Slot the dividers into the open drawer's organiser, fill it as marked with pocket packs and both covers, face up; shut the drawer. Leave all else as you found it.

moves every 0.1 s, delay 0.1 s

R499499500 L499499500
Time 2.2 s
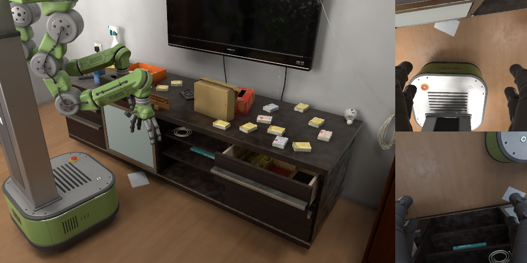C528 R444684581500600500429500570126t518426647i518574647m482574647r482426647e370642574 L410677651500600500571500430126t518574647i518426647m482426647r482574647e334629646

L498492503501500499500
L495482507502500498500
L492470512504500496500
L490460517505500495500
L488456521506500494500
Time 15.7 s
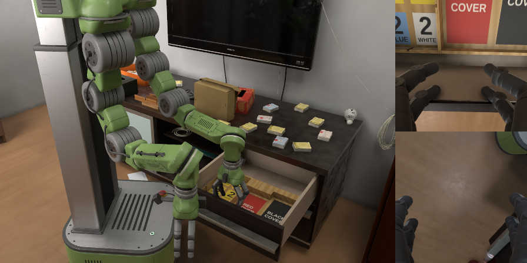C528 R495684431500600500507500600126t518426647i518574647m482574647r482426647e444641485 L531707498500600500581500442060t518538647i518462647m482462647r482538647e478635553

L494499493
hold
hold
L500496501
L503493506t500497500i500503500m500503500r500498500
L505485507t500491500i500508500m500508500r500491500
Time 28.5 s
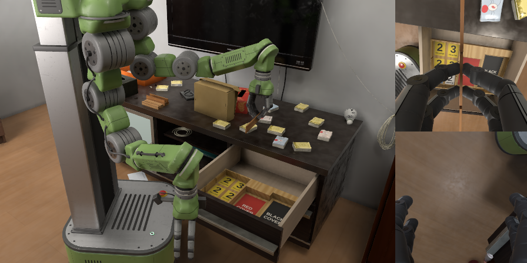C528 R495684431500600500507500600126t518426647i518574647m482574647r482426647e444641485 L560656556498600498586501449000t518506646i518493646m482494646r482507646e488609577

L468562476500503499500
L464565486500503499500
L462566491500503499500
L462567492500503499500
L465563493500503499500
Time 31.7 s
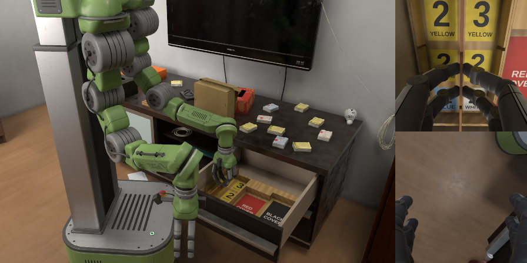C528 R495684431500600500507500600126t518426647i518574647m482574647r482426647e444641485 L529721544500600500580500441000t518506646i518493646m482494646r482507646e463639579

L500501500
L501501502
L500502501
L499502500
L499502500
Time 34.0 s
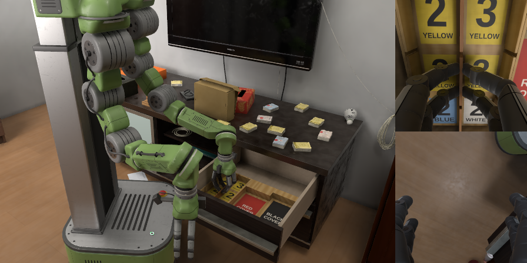C528 R495684431500600500507500600126t518426647i518574647m482574647r482426647e444641485 L530729544500600500580500441000t518508646i518492647m482492646r482508646e465640578

Lt500501500i500499500m500499500r500501500
Lt500501500r500501500
Lt500501500i500499500m500499500r500501500
Lt500502500i500498500m500499500r500501500
Lt500505500i500495500m500495500r500505500
Lt500506500i500494500m500494500r500506500
Lt500504500i500496500r500504500
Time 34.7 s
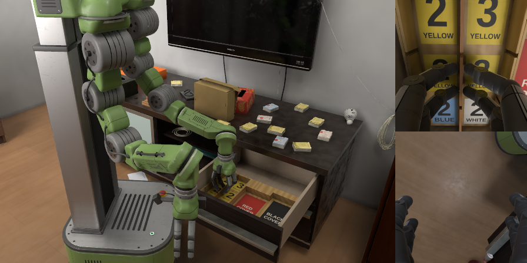C528 R495684431500600500507500600126t518426647i518574647m482574647r482426647e444641485 L529729544500600500580500441010t518513646i518487647m482487646r482513646e465640578

Lr500502500
L499497500m500499500
L499486500
L500475500
L500471500
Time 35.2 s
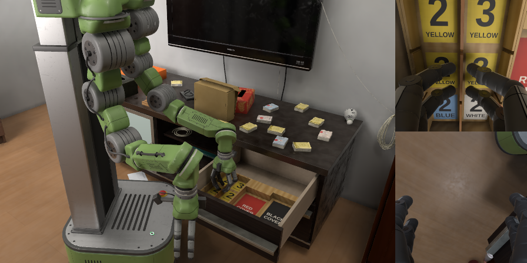C528 R495684431500600500507500600126t518426647i518574647m482574647r482426647e444641485 L529724544500600500580500441014t518515646i518485647m482485647r482515646e463639579

L500474500
L500485501
hold
hold
hold
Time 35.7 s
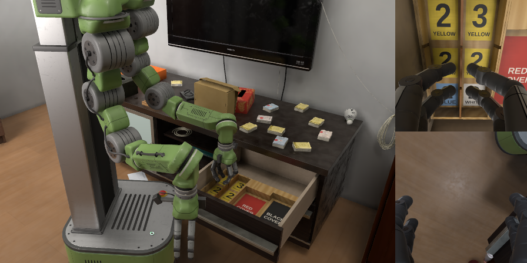C528 R495684431500600500507500600126t518426647i518574647m482574647r482426647e444641485 L529717544500600500580500441014t518515646i518485647m482485647r482515646e462638579

L499486500t500499500i500502500m500502500r500499500
L499471500t500493497i500511496m500510496r500490496
L500457500t500498500i500502500m500502500r500498500
L501448503t500495498i500508497m500507497r500493497
L505445515501497501500t500488495i500517492m500517492r500483492
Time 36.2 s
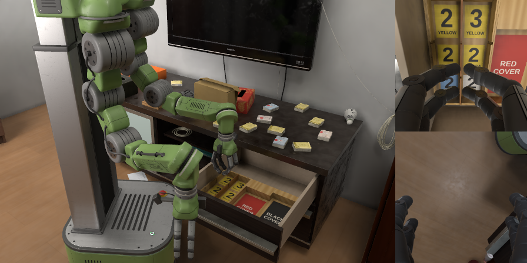C528 R495684431500600500507500600126t518426647i518574647m482574647r482426647e444641485 L530700545501600500580499441004t518511645i518491645m482490645r482510645e460634580

L509447528501494501500t500499500i500502500m500502500r500499500
L513453540500492501500t500505502i500493503m500494503r500506503
L515459548500490501500r500506503
L516462551501489500500
L517463552501490500500t500501501
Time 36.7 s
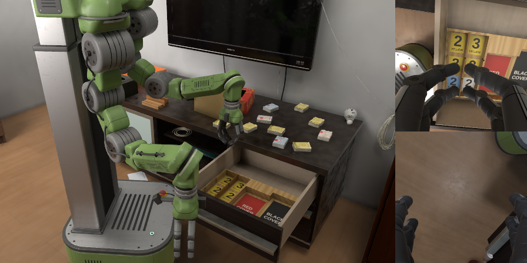C528 R495684431500600500507500600126t518426647i518574647m482574647r482426647e444641485 L537675566500600499589499454007t518512646i518489646m482489646r482511646e463626584

L517462552501490501500
L516462552501489501500
L515463552501489500500
L514463554501490500500
L511466555501490500500
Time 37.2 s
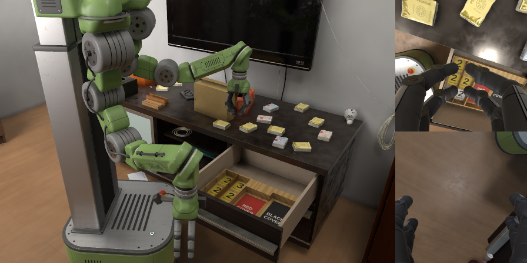C528 R495684431500600500507500600126t518426647i518574647m482574647r482426647e444641485 L546655594500600500596500472008t518512647i518488646m482488646r482512646e472614590

L507468557501489500500e518481517
L503472559502488500500e516486519
L499476560502487500500
L494479561502487500500
L490482561502487500500
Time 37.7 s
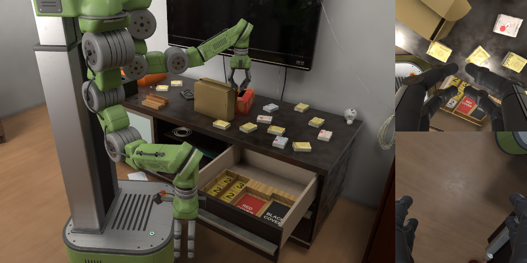C528 R495684431500600500507500600126t518426647i518574647m482574647r482426647e444641485 L547641626500600501600500494008t518512647i518488646m482488646r482512646e479604600

L485486561502487500500
L479489561502486500500
L473492558502485500500
L467494555502484500500
L461497551501482500500
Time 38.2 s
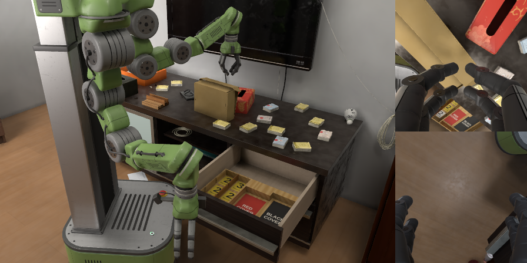C528 R495684431500600500507500600126t518426647i518574647m482574647r482426647e444641485 L535635659499600503598500522008t518512647i518488646m482488646r482512646e478599613

L457500548500480500500
L453503543501480500500
L449505539501480500500
L446508535500480501500
L445511531500480501500
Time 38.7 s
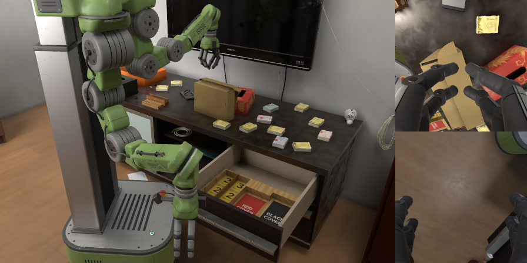C528 R495684431500600500507500600126t518426647i518574647m482574647r482426647e444641485 L506638684498600501580501559008t518512647i518488646m482488646r482512646e469601622

L443514526501482500500
L442518521501486500500
L441522514500490500500
L442525508499494500500
L442528503500495500500
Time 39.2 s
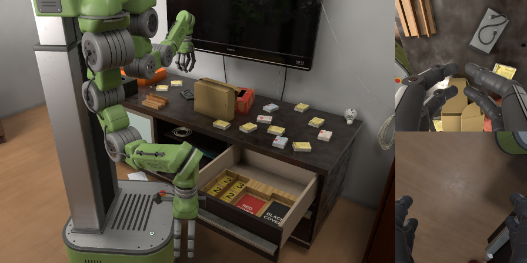C528 R495684431500600500507500600126t518426647i518574647m482574647r482426647e444641485 L478649693499600501567500574008t518512647i518488646m482488646r482512646e456610622

L442530499500496500500
L443531497500496500500
L444530496500496500500
L448529496500496500500
L455525497500497500500
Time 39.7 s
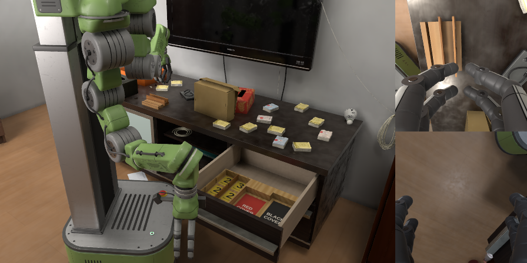C528 R495684431500600500507500600126t518426647i518574647m482574647r482426647e444641485 L448665692500600500561500579008t518512647i518488646m482488646r482512646e446620617

L465519498500497501500
L475513498500498501500
L487507498
L496502499
hold
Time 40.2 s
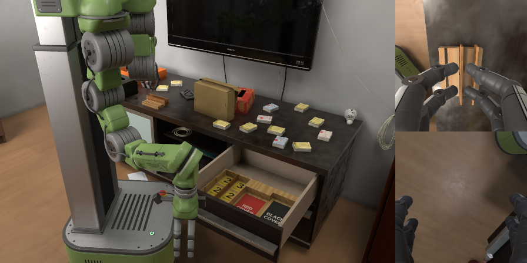C528 R495684431500600500507500600126t518426647i518574647m482574647r482426647e444641485 L436672691500600500559500581008t518512647i518488646m482488646r482512646e443623616

L500499500
L501500500
L505506497
L510513493
L511517492500499500500
L510518493
